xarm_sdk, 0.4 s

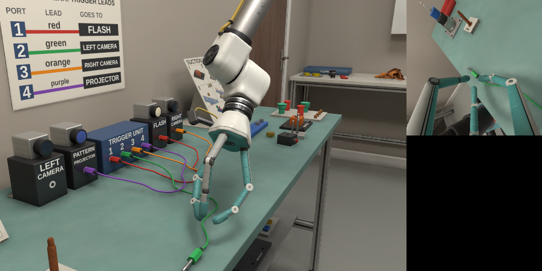R 376 131 60, -25 65 -72, 26 -67 -70, 23, tips 0 -19 198, 15 9 198, -15 8 198. Base. Camera -27 539 371, 68 -67 -28, -70 -71 0
arm.set_servo_cartesian([376.4, 131.3, 60.4, -135.8, 0.0, 21.1])
arm.set_gripper_position(111)
arm.move_thumb(0.0, -18.7, 198.4)
arm.move_index(14.8, 8.6, 198.2)
arm.move_middle(-15.3, 8.4, 197.9)
base.move(0.0, 0.0, 0.0)

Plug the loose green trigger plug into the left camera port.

arm.set_servo_cartesian([362.5, 166.8, 18.5, -136.2, -0.2, 20.1])
arm.set_gripper_position(130)
arm.move_thumb(0.0, -19.9, 199.8)
arm.move_index(17.6, 10.0, 199.8)
arm.move_middle(-17.2, 10.2, 199.6)
base.move(0.1, 0.2, 0.0)
